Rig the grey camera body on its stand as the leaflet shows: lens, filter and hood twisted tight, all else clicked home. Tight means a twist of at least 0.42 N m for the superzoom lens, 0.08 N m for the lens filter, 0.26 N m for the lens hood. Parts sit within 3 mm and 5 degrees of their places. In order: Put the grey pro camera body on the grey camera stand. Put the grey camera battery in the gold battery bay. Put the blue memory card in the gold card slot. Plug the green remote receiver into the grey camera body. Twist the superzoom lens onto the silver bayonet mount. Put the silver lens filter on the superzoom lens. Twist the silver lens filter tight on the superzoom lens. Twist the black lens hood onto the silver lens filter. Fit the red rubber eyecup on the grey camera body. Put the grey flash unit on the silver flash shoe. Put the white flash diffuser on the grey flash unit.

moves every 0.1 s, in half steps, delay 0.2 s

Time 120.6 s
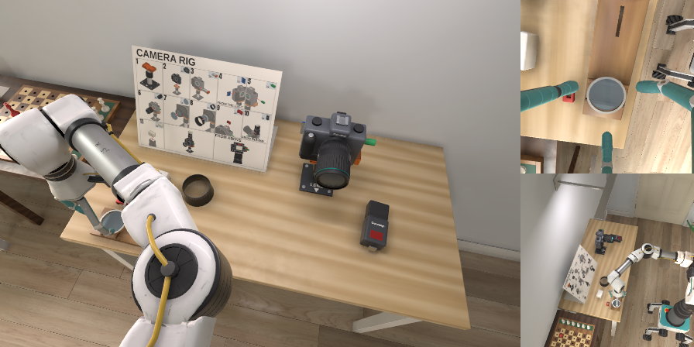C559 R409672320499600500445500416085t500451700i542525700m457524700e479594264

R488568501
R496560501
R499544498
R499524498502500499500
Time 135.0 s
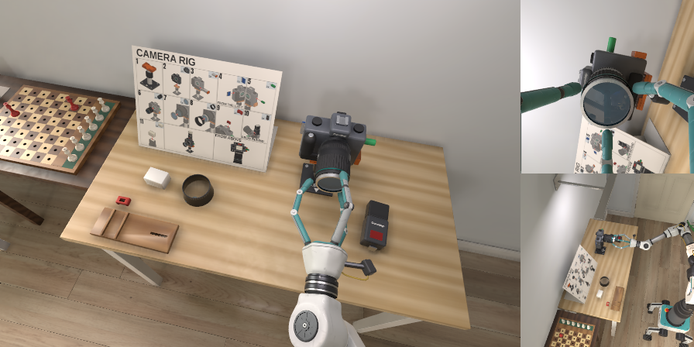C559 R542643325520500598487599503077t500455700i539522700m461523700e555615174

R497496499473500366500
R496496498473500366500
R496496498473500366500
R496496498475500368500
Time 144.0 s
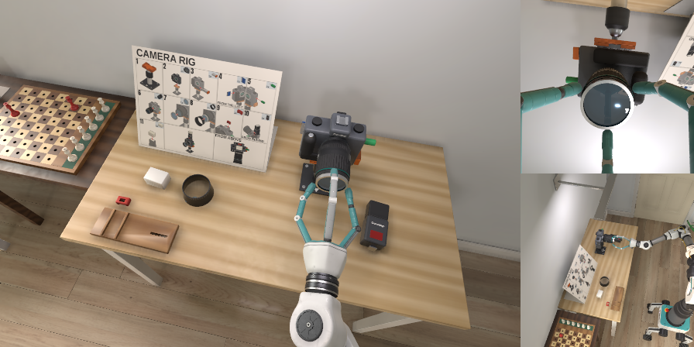C559 R543643326521501598403485521077t500455700i539522700m461523700e553624171

hold
hold
hold
hold
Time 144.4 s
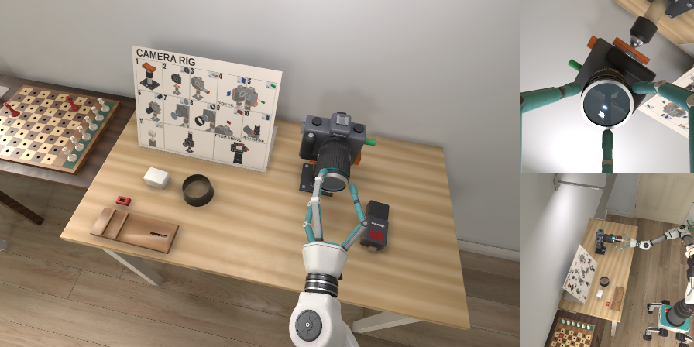C559 R543643326521501598402504521077t500455700i539522700m461523700e554623171

Rt500506500i495497500m505497500
Rt500510500i491495500m509494500
Rt500507499i491495499m509495499
Rt500515497i481490496m519489496
Rt500524493i470483491m530482491
Rt500525493i469482490m532481490
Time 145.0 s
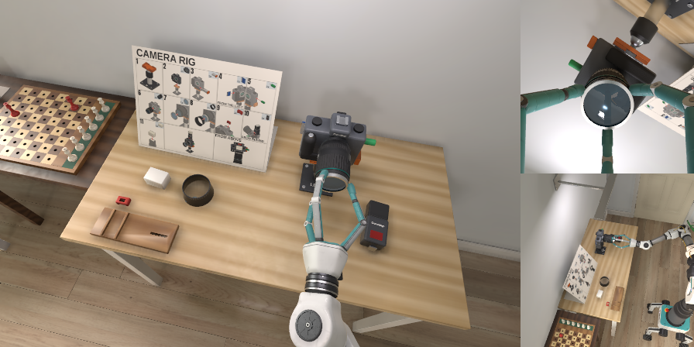C559 R543643326521501598402503521063t500462699i533519699m467520699e554623171

R496496498506500523500
R496496498512500562500e499502498
R496496498519500598500
R496496498523500617500
R496496498524500623500
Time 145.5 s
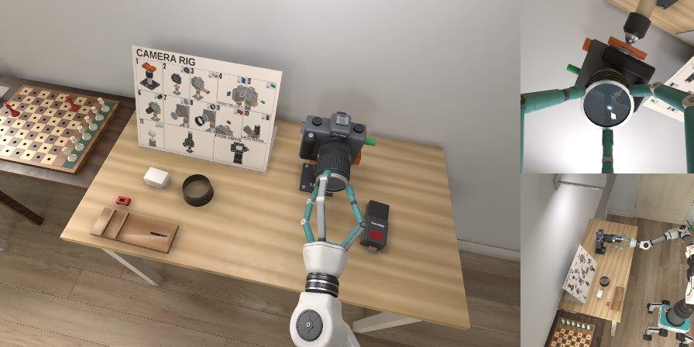C559 R543643326520501598408466519063t500462698i533518699m467520699e553624171

R496496498525502625500e496518493
R496496498525502625500
R496496498525500625500
R498496497525500625500
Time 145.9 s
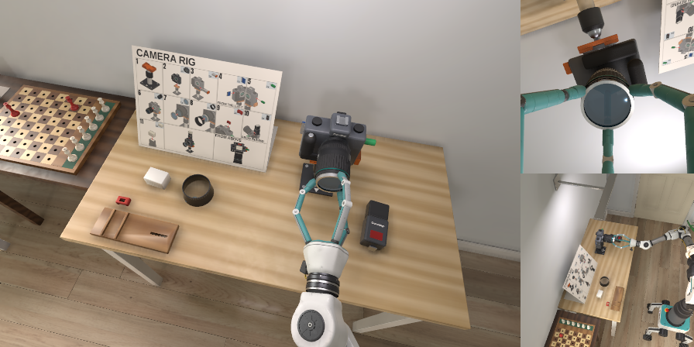C559 R543643326520501598448415511063t500462698i533518699m467520699e553627170

R498496497525500625500e492528491
R498496497520500602500m530480491
R496496498512500564500
Rt500523495i468484490m529478490
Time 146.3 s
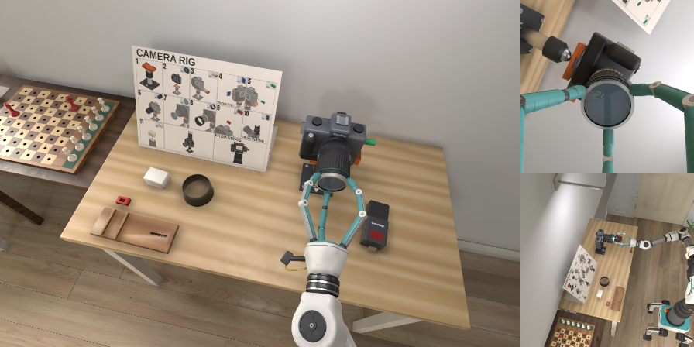C559 R543643326520500598517402497063t500462698i534518699m468521699e551631169

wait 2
Ri467485491m528478491
R496496498501500497500t500512498i483492497m515489497
R496496498499500491500t500499500i500499500m501500500
R498496497498500489500i501500500m499500500
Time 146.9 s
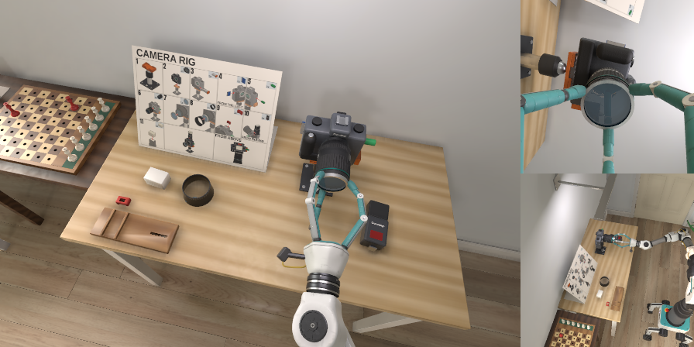C559 R543643326520500598528404495064t500462698i534518699m468521699e551632169

Rt500499500i501500500m499501500
R496496498t500499500i501500500m499501500
Rt500498500i502501500m498502500
R493496486t500491500i508505500m493504500
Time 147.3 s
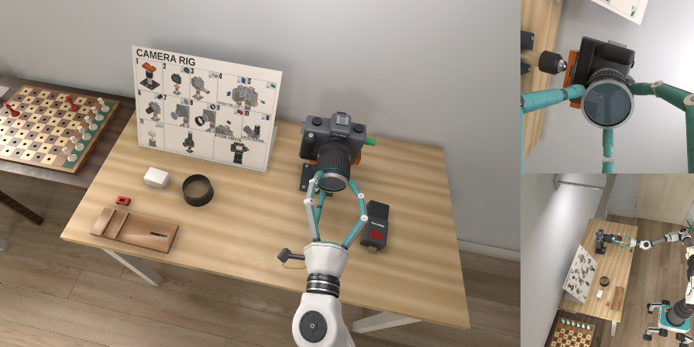C559 R543643326520500598524403496068t500460699i536519700m465522699e551632168

R490496463i507505500m493503500
R488496450t500494501
R488494453
R489496469m499500500
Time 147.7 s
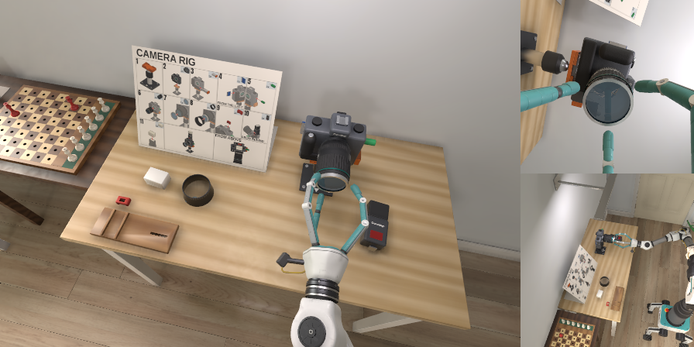C559 R542643321520501598524403496085t500451699i543524700m459525699e552628165

R492496484
R496496493
hold
hold
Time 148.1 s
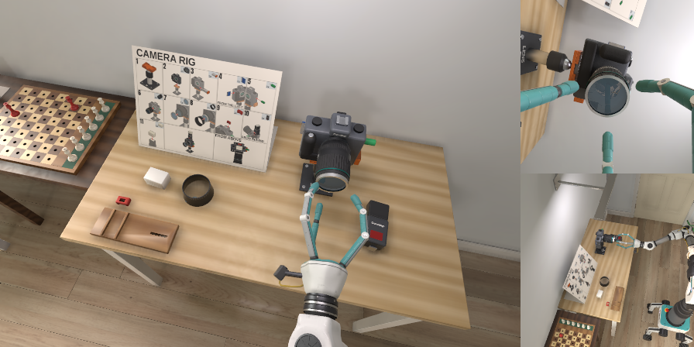C559 R541643317520501598524403496086t500451700i543524699m458525699e553625162

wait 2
R451506499485490481500t500494500i504503500m495502500
R406516500471480464500t500493500i506504500m493503500
R371522504460470450500
R367524509457468447500
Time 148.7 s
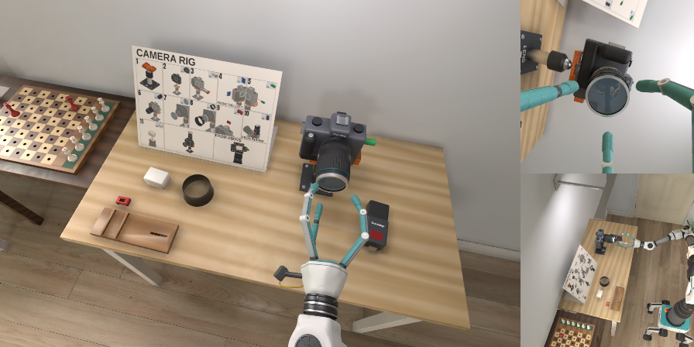C559 R537644317517504598519402501091t500447700i545526700m455526699e553624163

R369524515458466444500
R372524518458464444500
R376524520460462443500
R380526522460462443500e494496595
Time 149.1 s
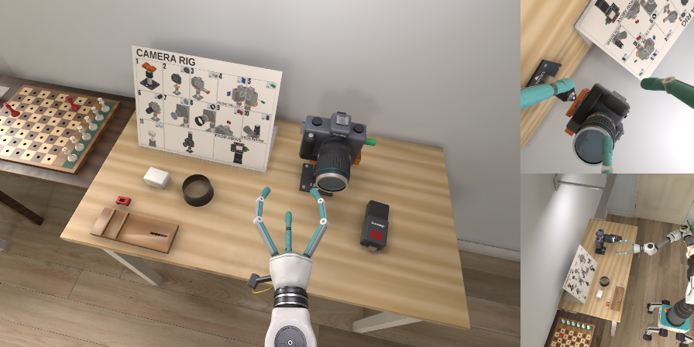C559 R511651320502528596481406528099t500444700i549528699m451528699e553625171

R384526524460460443500
R388522527460460443500
R393520528460460443500
R399520529462458443500
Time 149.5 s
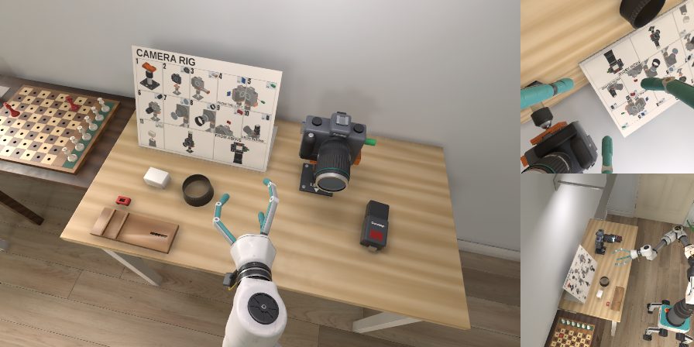C559 R491657324494550586445426539100t500444700i549528699m451528699e551625190

R406518532461458445500
R411518533462458446500
R415514535460458447500
R419514537458458448500
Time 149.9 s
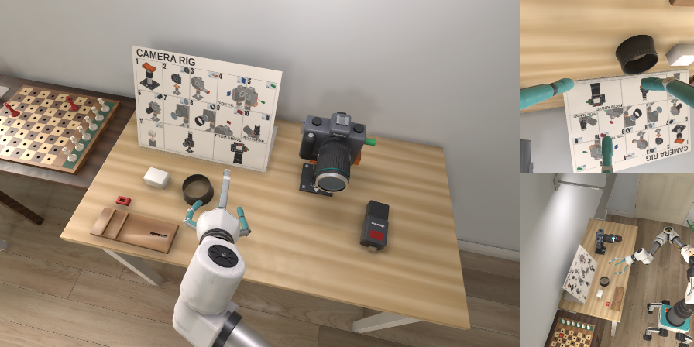C559 R477662328494568573419454536100t500444700i549528699m451528699e543621214

R426512540458458448500
R431514544457458449500e397438624
R437514547456458452500
R446512548458460456500
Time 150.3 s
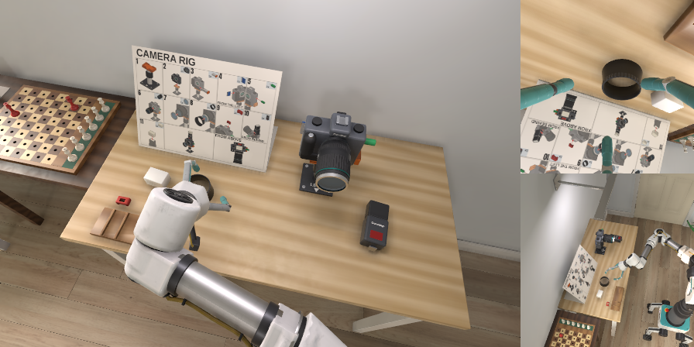C559 R463667335503586550402493517100t500444700i549528699m451528699e528612237

R462520540466470467500
R479528530478482478500
R495522518491492489500
R500512507
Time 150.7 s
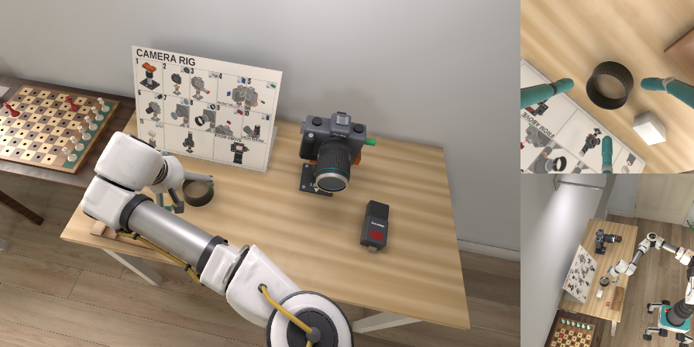C559 R456670341513593533401515498100t500444700i549528699m451528699e510606252

hold
hold
R497498499500500500500
hold
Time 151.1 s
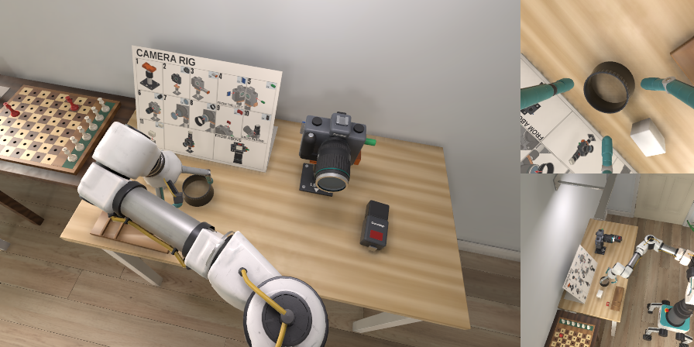C559 R457673342515594531402518495100t500444700i549528699m451528699e509606253

R499510503
R501530509
R506552516
R508562519
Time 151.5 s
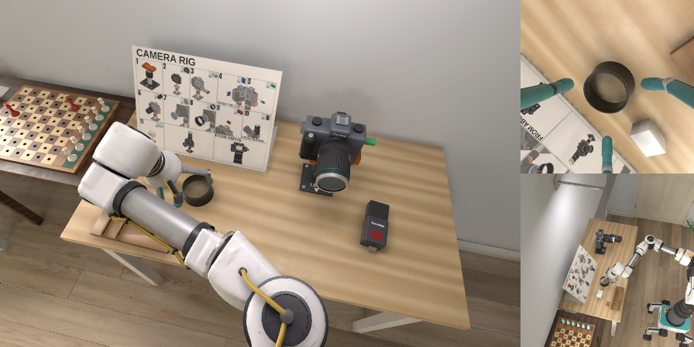C559 R457674343515594531402517495100t500444700i549528699m451528699e508607253

R509558518
R506544513
R503526508
R499512503
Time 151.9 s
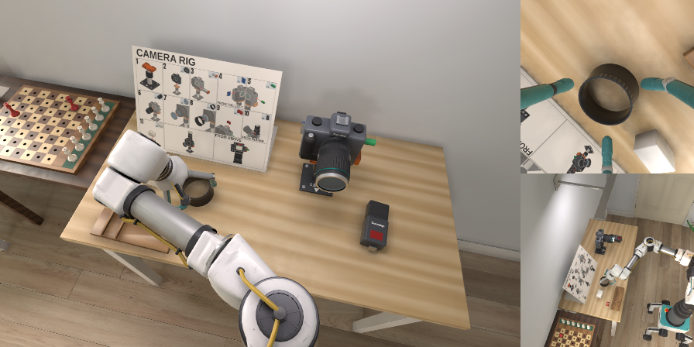C559 R458685346515594530402517495100t500444700i549528699m451528699e507612253

hold
hold
hold
Rt500505500i495497500m505497500
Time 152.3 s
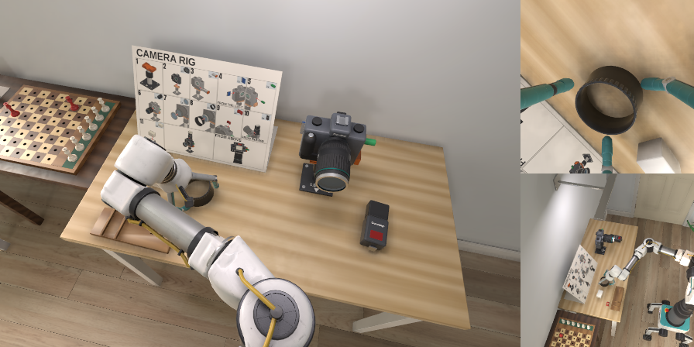C559 R459687347515594531402517495100t500444700i549528699m451528699e506614254

Rt500511500i490495500m510494500
Rt500512500i490494500m511494500
Rt500512500i490494500m511494500
Rt500505499i494496499m506497499
Rt500516497i479487496m521488496
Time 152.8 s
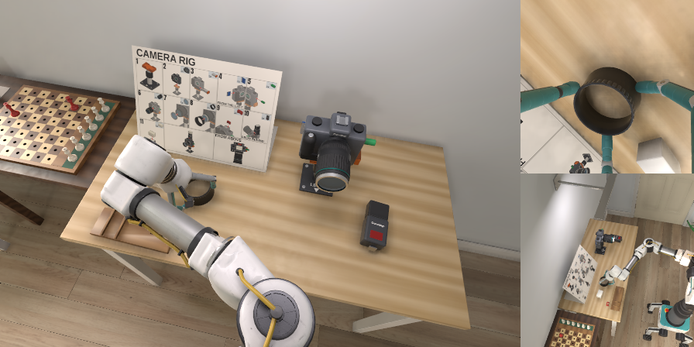C559 R459687347515594531402517495081t500454700i541524700m460524700e506614253

Rt500528494i464479491m535479491
Rt500532493i459476489m540476489
R497486499
R497468499e503480501
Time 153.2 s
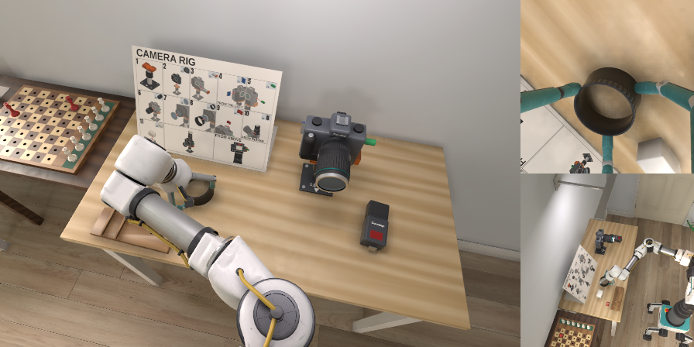C559 R459687347515594531402517495077t500456699i540524699m461523699e506613254

R497454499t500530494
R499456498500500500500
R499470498
R499484498
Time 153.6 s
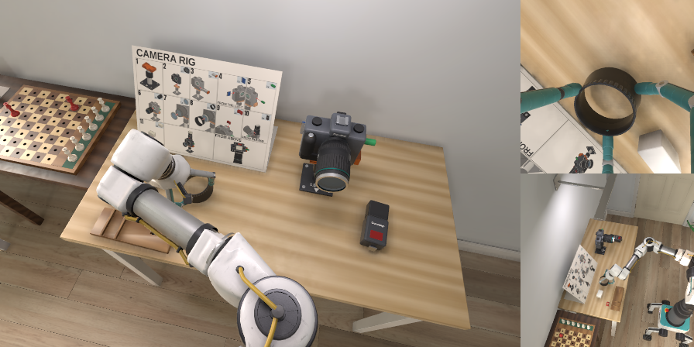C559 R458681347515594531402517495077t500456699i539524699m461523699e507610254

hold
hold
hold
hold
hold
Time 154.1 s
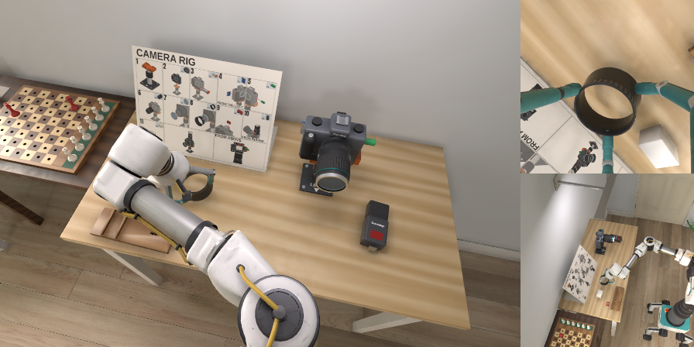C559 R459679347515594531402517495077t500456699i539524699m461523699e507609254

hold
R499498498
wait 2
R513484465504510521500
R526470430507520543500
R543462409508530559500t500529494m538475488
R548464410504532564500
R549474422500532565500
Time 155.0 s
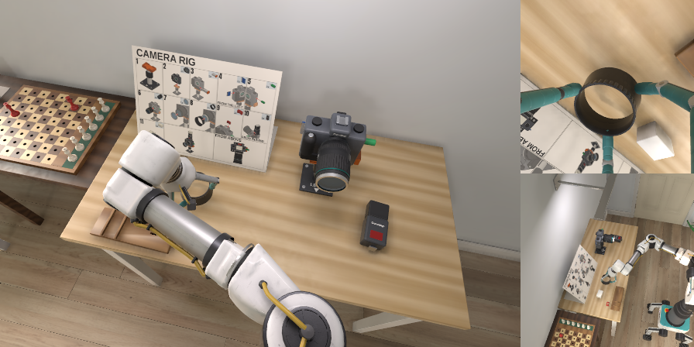C559 R461676338500594533400498504077t500456699i539524699m461523699e521611244

R549478429496532565500e600522376
R551482435493530565500e585516379
R554484440488530565500
R556492446486528565500i462475489
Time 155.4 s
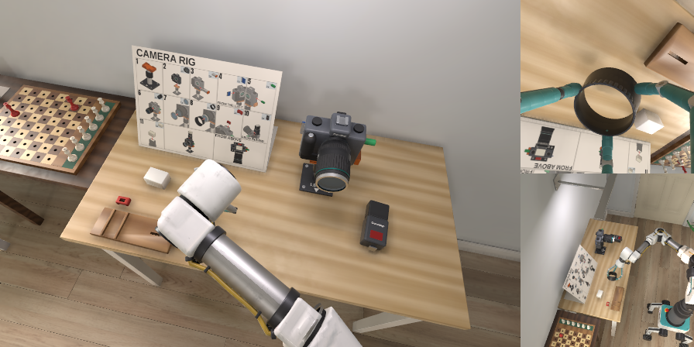C559 R469672324467587536413457525077t500456699i539524699m461523699e539616223

R558496450483526564500
R558498454480526564500
R559500458476524564500
R560506465473522564500
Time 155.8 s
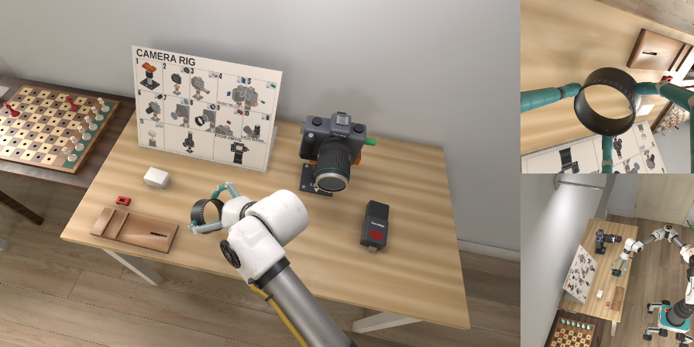C559 R476671316445575535437434541077t500456699i539523699m461523699e548618204

R564510470470520563500
R564512474469518562500
R565514478466514561500
R565520486463512560500
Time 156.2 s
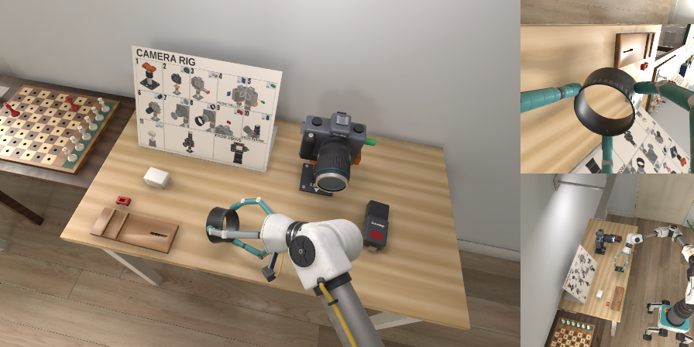C559 R486671311424556533471425560077t500456699i540523699m461523699e550621195

R568526493461508560500
R572532503459506558500i461477488m539476488
R572536510460504555500
R555542511468502543500e438562591
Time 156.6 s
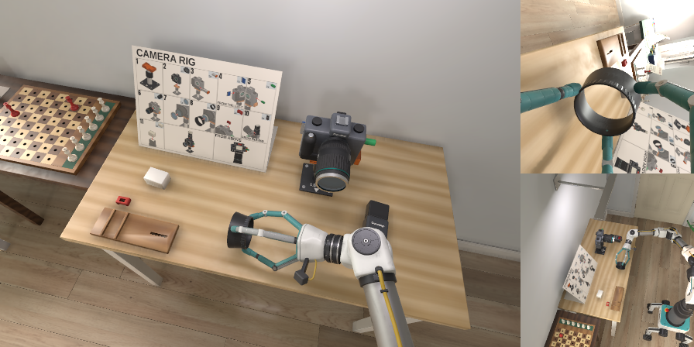C559 R498674309410533528501436577077t500456699i539523699m461523699e547629200

R534542508479500526500e441554578
R513530501489500512500e461538550
R502516499
R499502498
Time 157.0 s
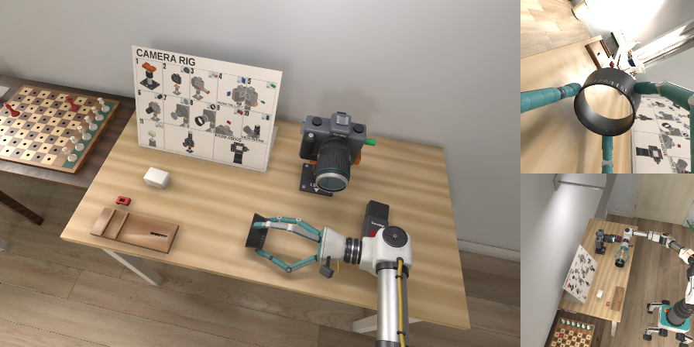C559 R506680311405517525513450585077t500456699i539523699m461523699e539638212

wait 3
Ri460478488
R496494498
hold
hold
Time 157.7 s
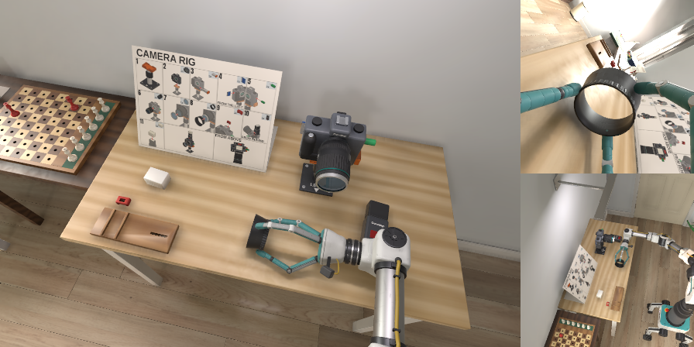C559 R506681311405517525514450586077t500456699i539524699m461523699e538638212

Ri462476488
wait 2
R496508498500498500500
R495518496
R495516496
hold
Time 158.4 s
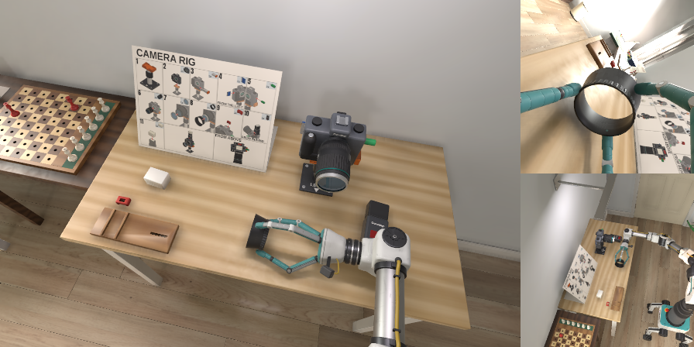C559 R505683311405517524513450586077t500456699i539524699m461523699e537639214

R498498497
R496498498500500500500
hold
hold
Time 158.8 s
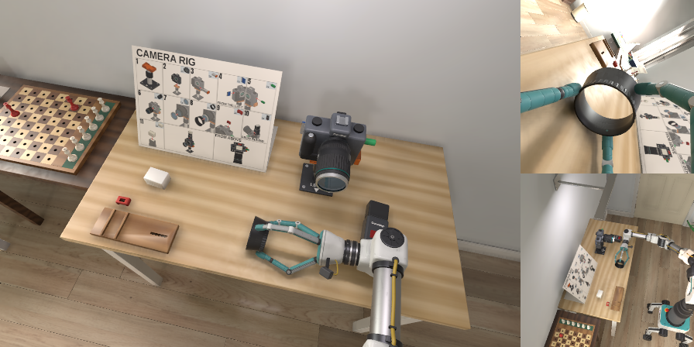C559 R506684311405517524513450586077t500456699i539524699m461523699e537639214

Rt500522497i471481493m530482493
Rt500507499i490493499m510494499
Rt500499500i500501500m499500500
Rt500499500i500501500m499500500
Rt500499500i500501500m498500500
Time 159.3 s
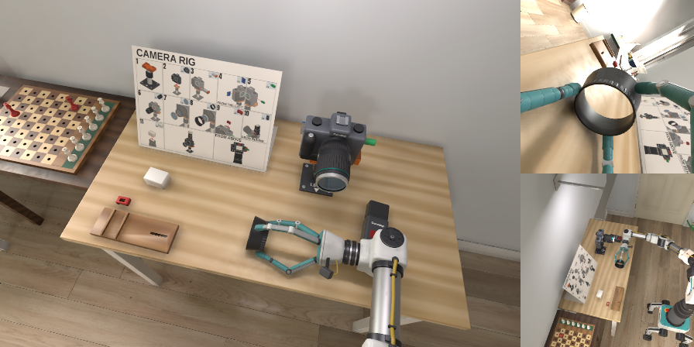C559 R505684311405517524513450586081t500454699i541525699m460524699e537639214

Rt500498500i501500500m498500500
Rt500494500i504502500m495502500
Rt500490500i509504500m492504500
Rt500492501
Ri503501500
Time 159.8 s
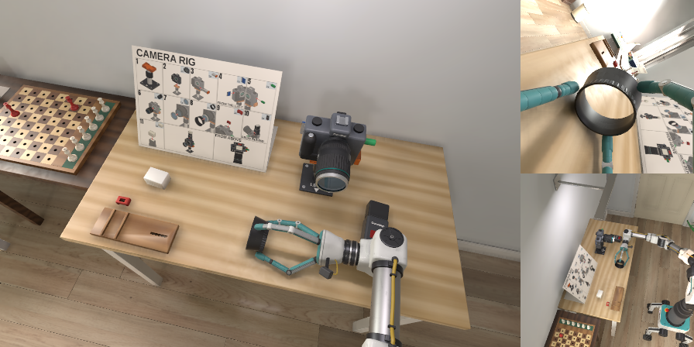C559 R505684311405517524513450586097t500446699i548529700m453527699e537639214

R502496496
R522492490i499499500
R545486485
R551484483
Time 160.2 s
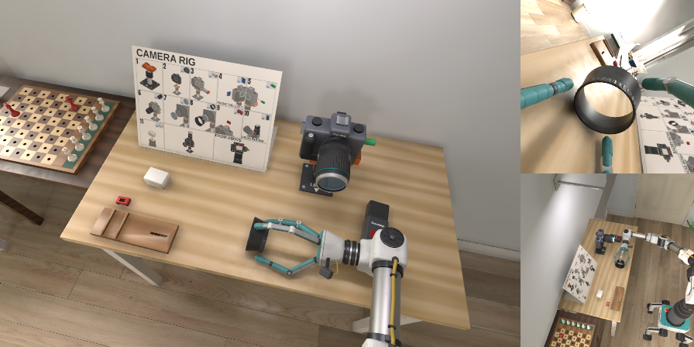C559 R507684310405517524513450586101t500444700i549529699m451528699e536639215

R542488487
R521492491
hold
hold
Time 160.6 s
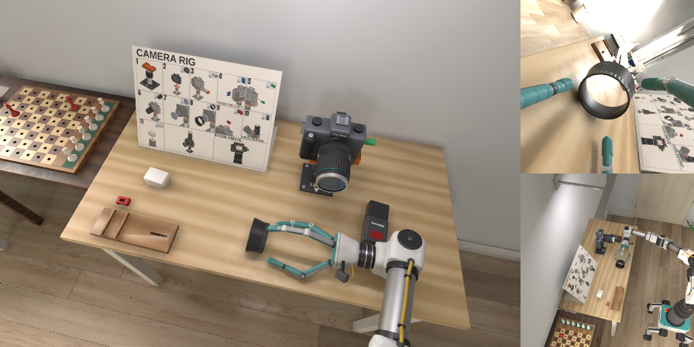C559 R515682309405517525513450586100t500444700i549529699m451528699e535637218

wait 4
R494494494
hold
hold
hold
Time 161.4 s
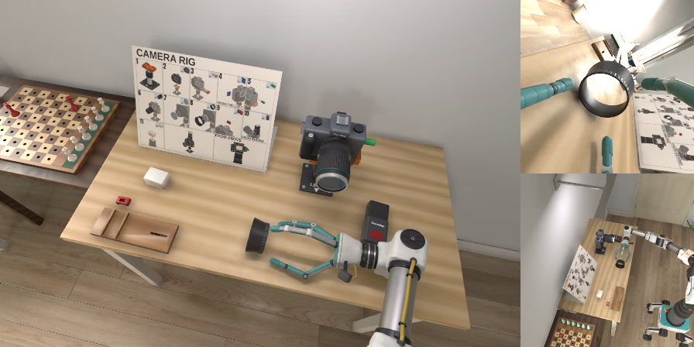C559 R515682308405517524513450586100t500444700i549529699m451528699e536637218

hold
R499468491502498484500
R498440487504498471500
R497418481507496460500e563440422
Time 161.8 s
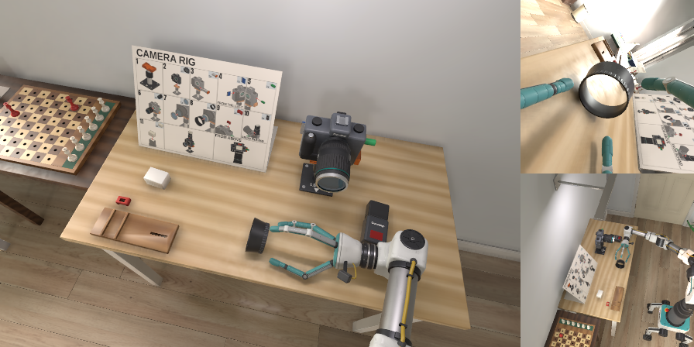C559 R515682308405519524512450586100t500444700i549529699m451528699e537637217

R491412479507494450500
R484412484506492441500
R481412486506490433500
R475418488506486429500
